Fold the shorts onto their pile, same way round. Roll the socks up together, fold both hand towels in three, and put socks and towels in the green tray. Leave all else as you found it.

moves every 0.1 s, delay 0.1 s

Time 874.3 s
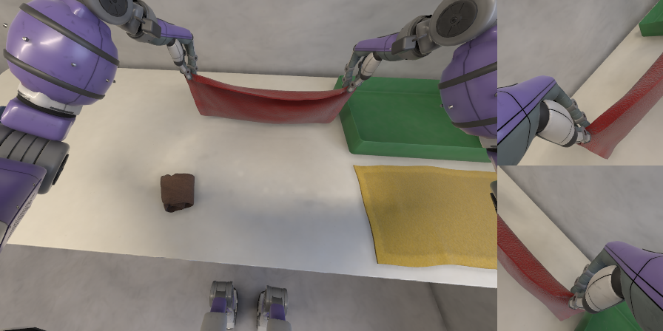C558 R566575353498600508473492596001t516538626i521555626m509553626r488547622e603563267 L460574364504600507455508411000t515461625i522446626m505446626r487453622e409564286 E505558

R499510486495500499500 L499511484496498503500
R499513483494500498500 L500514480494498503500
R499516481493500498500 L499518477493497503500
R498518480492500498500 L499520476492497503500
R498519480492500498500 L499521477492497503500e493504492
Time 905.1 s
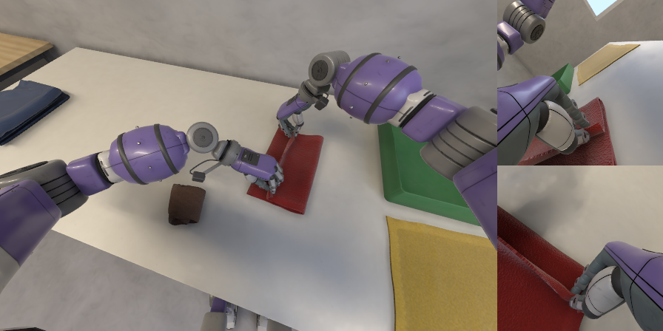C558 R536616349529595489412531535003t516539623i521556626m504558625r487556622e583555287 L515616299538592490411539524001t515461623i521444626m503446625r487443623e411576279 E505558

R499488500502501506500t500483500i500514499m500510499r501510499 L499487501502499506500t500517501i500486499m501485500r501491498
R499488500502501505500t500495500i500504500m500503500e509496496 L499488501501499506500t500505500i500496500m500492500r501494499
R499489501502501505500r500503499e508495497 L499489500501499506500i500501500m500497500
R499489501502502505500 L498489500502499506500
R498490500502502505500 L498489501502499506500i500501500
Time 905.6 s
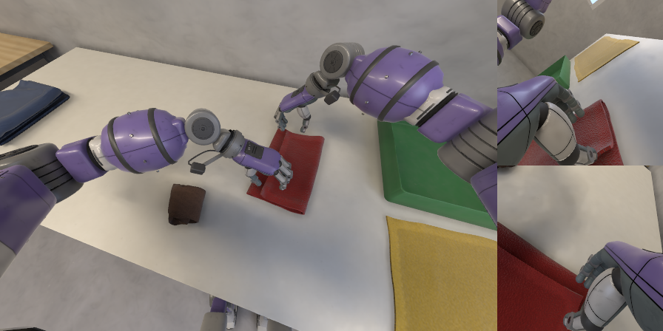C558 R535608350518598492410520538047t515516624i521578625m504578625r488577622e588554285 L514609300527596494407527523047t515485624i521422625m504423625r487422622e411569284 E505558

R498492500502501504500 L499491501501499505500
R499494500501501503500 L499494500500499504500
hold
hold
L500500500
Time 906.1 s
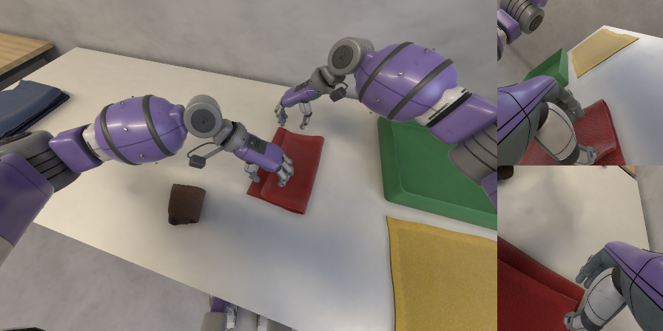C558 R534605350513599494409514540046t515516624i521577625m504578625r488578621e590554283 L513605300520598495405521522047t516484624i521423625m504423625r487422622e411567286 E505558

hold
R500501500t500503500i500497500m500497500r500497500 Lt499497500i500503500m500503500r500503500
R499504501t500505500i500498500m500499500 L500504499t500495500m500501500
R499508502t501514498i500493499m500496499 L499509499500501500500t500487498i500507499m500504499
R499514503500499499500t500502500i500499500m500499500 L498515498500501501500t500497500i500502500m500501500
R498518503t500498500m500499500 L497519497501501502500t500502500i500499500
R498521503499499498500t499494501 L497521497501502502500
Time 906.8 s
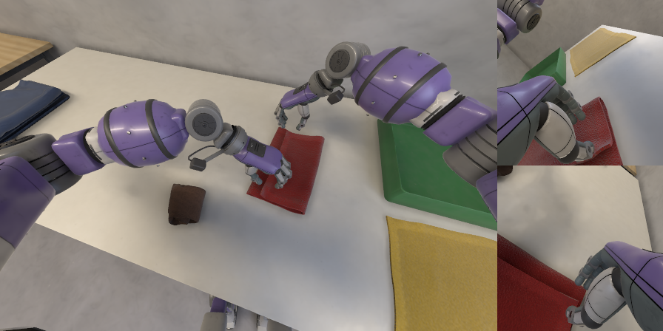C558 R534609351514599494409515540033t516525623i521572625m504574625r488575621e588555284 L512609300520598495405520523033t515475624i521428625m504426625r487425622e411568285 E505558

R499521503 L497520497
R499516504500499499500 L498516497500501501500t500501500
R499511503 L498511498
R499505501500500499500 L500506499
L500502500
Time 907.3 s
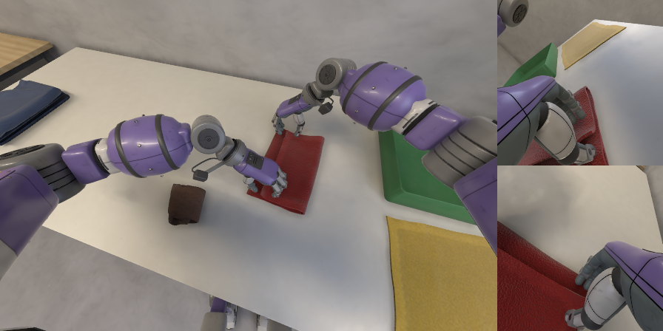C558 R533618352516599494409517538040t515520624i521574625m504575625r488575621e584559285 L511618298517598495405518525040t515481624i521425625m504425625r487425622e412571283 E505558

hold
hold
R501501500t500503500i500498500m500498500r500497500 L501500500t500498500i500503500m500503500r500503500
R502501500t500506500i500495500m500495500r500495500 L502500500t500495500i500505500m500505500r500505500
R503501499 L502501499i500505500r500505500e502497503
R503501499t500505500i500495500m500495500r500495500 L502501499t500496500i500505500m500505500r500505500
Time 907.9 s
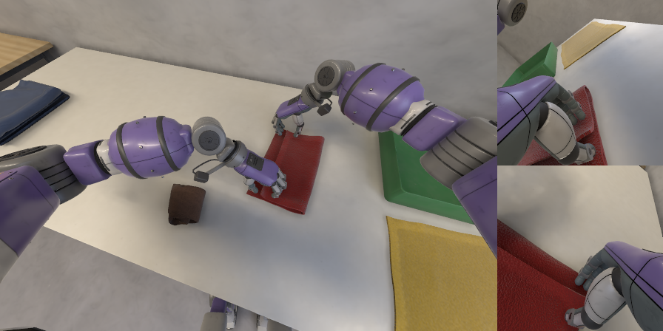C558 R534618352516598493409518538033t515523624i521571625m504572625r488571621e584559285 L511619298517598496405518525034t515478624i521429625m504429625r487428622e412571284 E505558

R502501499t500504500i500495500m500495500r500495500 L502501499t500496500i500505500m500505500r500505500
R502501499t500504500i500495500r500495500 L502501499i500505500m500505500r500505500
Rt500504500i500495500m500495500r500495500 L502501500t500496500i500505500m500505500r500505500
R502501500t500504500i500495500m500495500r500495500 L502501500t500496500i500505500m500505500r500505500
R502501500t500504500i500495500r500495500 L503501499t500496500i500505500m500505500r500505500
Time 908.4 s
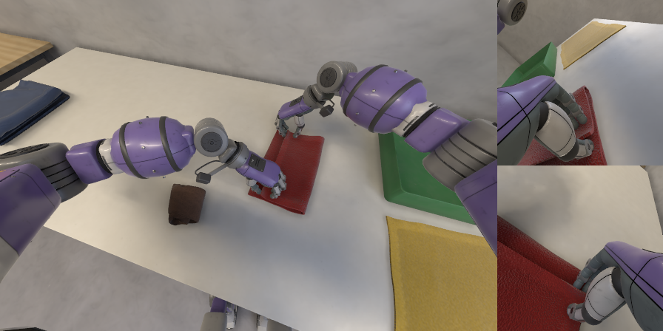C558 R535619352516598493409518538020t515529624i521564625m504565625r488564621e585559284 L512619298517598496405518525022t515473624i521436625m504436625r487435622e413571284 E505558

R502501499t500504500i500495500m500495500r500495500 Lt500496500i500505500m500505500r500505500
Rt500505500i500495500m500495500r500495500 Lt500496500i500505500m500505500r500505500
R501500500t500505500i500495500m500495500r500495500 Lt500495500i500505500m500505500r500505500
Rt500505500i500495500m500495500r500495500 Lt500495500i500506500m500505500r500505500
Rt500505500i500495500m500495500r500495500 Lt500495500i500506500m500505500r500505500
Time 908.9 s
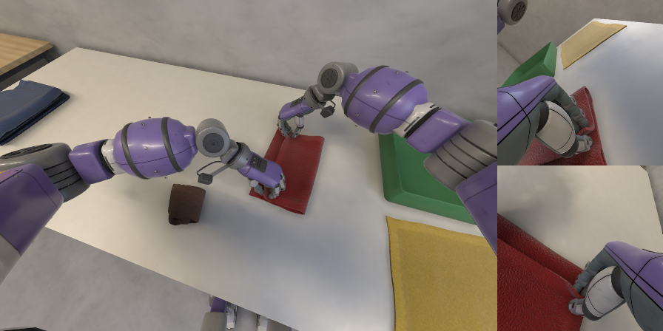C558 R536619352516598493409518538007t515535625i521557626m504558625r488557622e585559284 L513619297517598496405518525010t515468624i521443626m504443626r487442622e413572284 E505558

Rt500505500i500494500m500495500r500495500 Lt500495500i500506500m500506500r500505500
Rt500506500i500494499m500495500r500495500 Lt499495500i500507499m500506500r500505500
Rt500507499i500492498m500495500r500495500 Lt499494500i500507498m500506500r500506500
Rt500507499m500494500r500496500 Lt500492499
Rt500512496i499492497m500497498 Lt501488496i499508497m500504497
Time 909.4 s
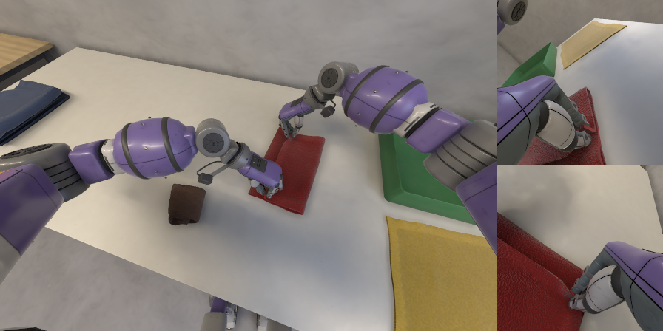C558 R536619352516598493409518538000t515538626i521554627m504552626r488549622e585559284 L513619297517598496405518525000t515465626i521449626m504450627r487451622e413572284 E505558

Rt502528488i498483493m501492495 Lt503471488i498516493m501509494
Rt505542478i497474488m502488493 Lt505458478i497524488m501514492
Rt506545474i497471485m502486492 Lt506454474i497526486m501515492
hold
hold
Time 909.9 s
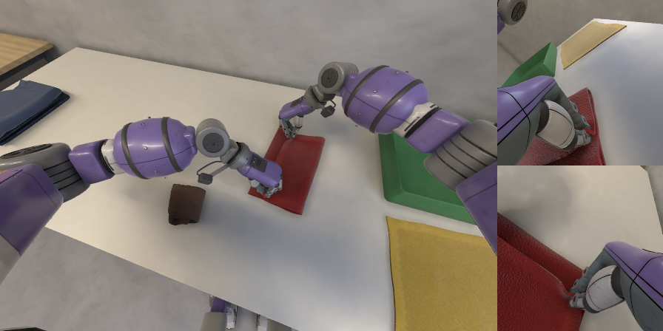C558 R536619352516598493409518538000t516540625i522552626m507550626r488547622e585559284 L513619297517598496405518525000t515463625i521451625m505451626r487453622e413572284 E505558

Rm502488493 Lt506456475
hold
R501497500500500501500t506544475 L502497499
R503491499 L503491499500501501500
R506485497501500502500i497471485 L506485498501501502500
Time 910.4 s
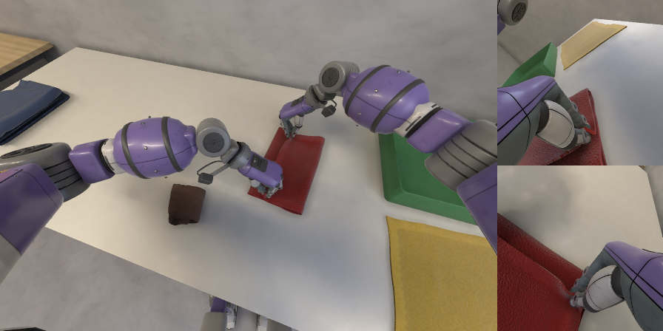C558 R536618352516599493409517538000t515541625i521553627m502548625r488547622e586559284 L514618297516599495405517525000t515462625i521451625m504451626r487453622e414571285 E505558

R509480496501500503500 L510479497501500503500
R513478495501500503500 L513477495501499504500
R516476495501500503500 L515477494501500504500
R519478493501500503500e520490489 L519479493501500503500
R521480492501500504500e521490487 L522479492501500503500
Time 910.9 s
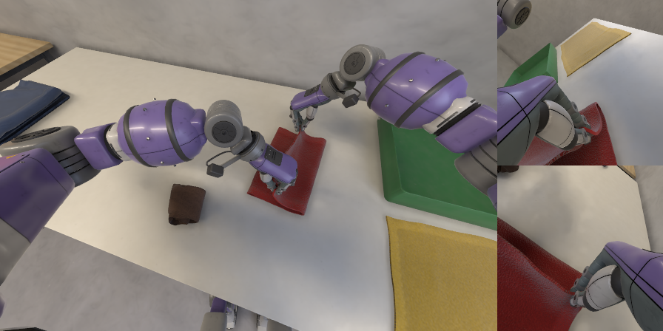C558 R543606349510599496408511539000t516541625i522554627m502548625r488547622e595555279 L521606295511599497404511526000t515462625i521451625m504451626r487453622e421567292 E505558

R525482491501500504500 L525481491501500504500
R527485491502500504500 L526485491501500504500
R528491490501500503500 L528490490501500503500
R529495490501500503500 L529495490501500503500
R528499489501500503500 L529499490501500503500
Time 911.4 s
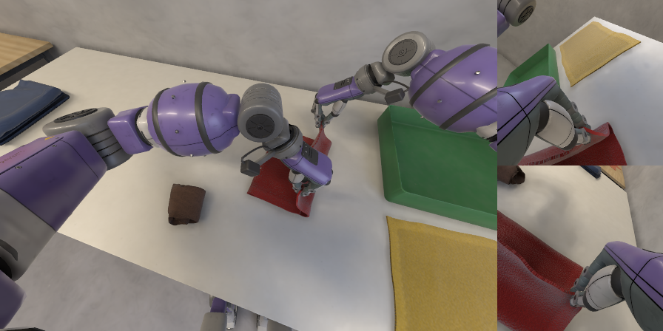C558 R555599345504600498408505539000t516541625i522554627m502548625r488547622e604552272 L533600290505600499403505526000t515462625i521450625m504451626r487453622e433564298 E505558

R530501489501500503500 L529500489501500503500
R530502489501500503500 L529500489501500503500e534495505
R529502490501500503500 L529501489501500503500
R529505490501500503500 L529505490501500503500
R527509490501500503500 L527510490501500503500
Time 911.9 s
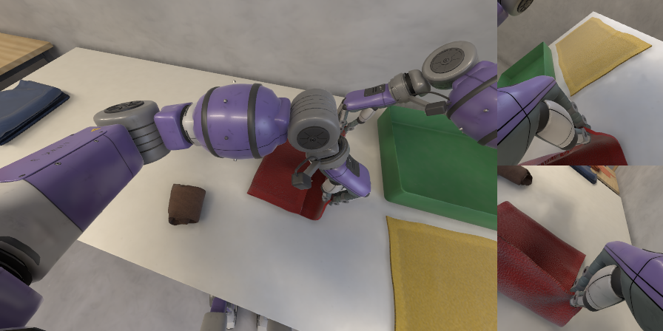C558 R572601339498600501408498539000t516541625i522554627m502548625r488547622e612552260 L550601284498600501403498526000t515462625i521450625m504451626r487453622e455563301 E505558

R526514490501500504500 L526514491501500503500
R524518491501500503500 L524517491501500503500e528500495
R522521493501500503500 L521520492501500503500e525498496
R520522494502500503500 L519522493501500503500e523500494
R516524494502500503500 L516523494501500503500e521505492
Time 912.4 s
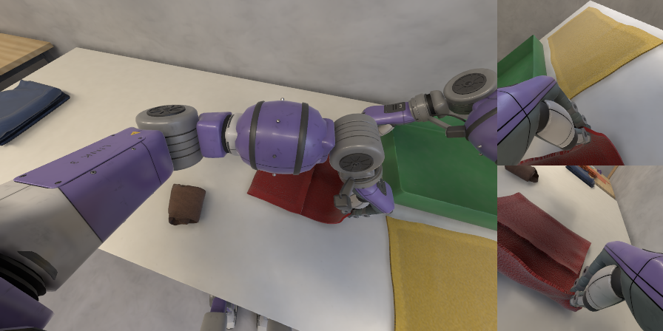C558 R585610334492600503408491539000t516541625i522554627m502548625r488547622e615556254 L562610280491600502404491526000t515462625i521450625m504451626r487453622e470564298 E505558

R513524495501500503500 L513523495502500503500
R510522496501500503500 L510522496501500503500
R507518498501500502500 L507518498501500502500
R504512499 L504512499
R501506499
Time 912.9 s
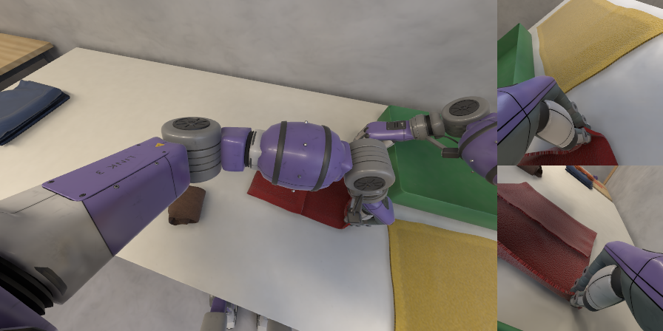C558 R589620333488599505409486538000t516541625i522554627m502548625r488547622e614559253 L566620278487599504404486526000t515462625i521451625m504451626r487453622e476566295 E505558

L500501500
hold
hold
L500498500500500501500t505461479i497523488m501511493r500498500
R500500500 L500496500t502480491i499504498m500500497r500491501
L501495500t500503498i500489500m500486499r500484500
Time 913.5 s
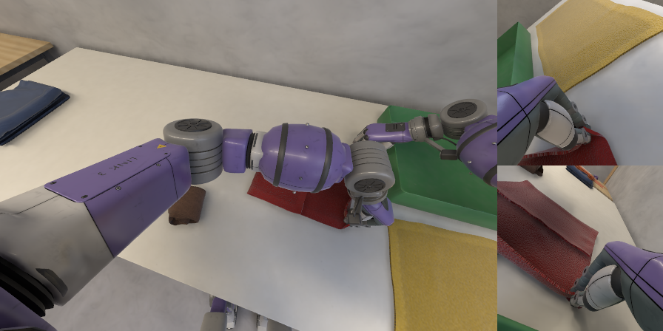C558 R589621333488599505409487538000t516542625i522554627m502548625r488547622e613560253 L567620278486599504404486526000t515462625i521450625m505451626r487452622e477567294 E505558

L501495500t499512500i499483500m499486500r500483500
L501494500t500516500i499480500m500483500
L500495500t500513501i500488499m500490500r500493500
L500497500t500505500i500497500m500496500
Lt501500500i500503500
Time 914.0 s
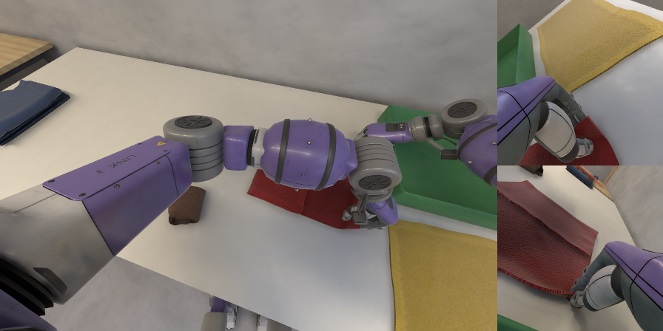C558 R589621333488599505409487538000t516542625i522554627m502548625r488547622e613560253 L567618278486599504404486526029t515475624i521430625m504431625r487433622e478565295 E505558

Lt500499500
Lt500499500m500501500
hold
L499496504
L498490510500501499500
L495485519500502499500
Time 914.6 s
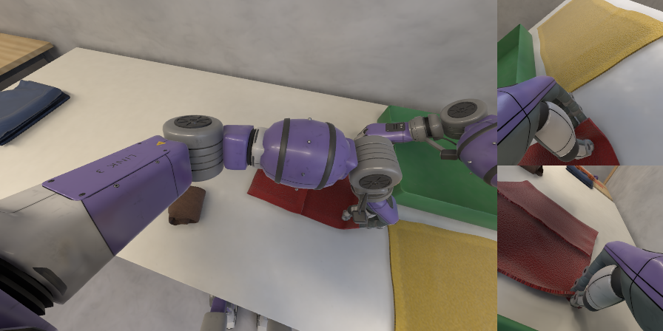C558 R589621333488599505409487538000t516542625i522554627m502548625r488547622e613560253 L567616280487599504404486526026t515474624i521433626m504433625r487432622e477564296 E505558

L492484526499503499500
L488489531499503498500
L485497535499504498500
L483501538500504498500e483492508
L482502538500504498500e484491508
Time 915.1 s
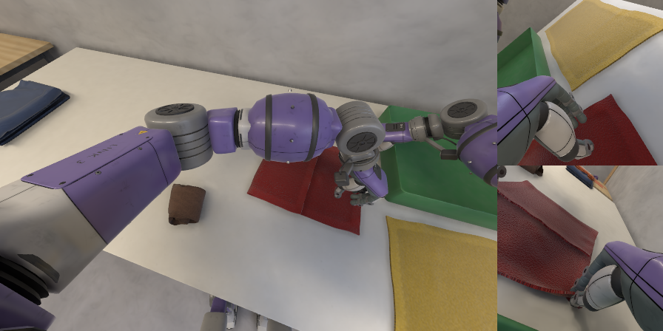C558 R589621333488599505409487538000t516542625i522554627m502548625r488547622e613560253 L562611293489599503406489531026t515474624i521433626m504433625r487432622e471562299 E505558

L482503537500503499500
L484505533499503499500
L487510527500503500500
L490517522500502500500
L494520515500502500500
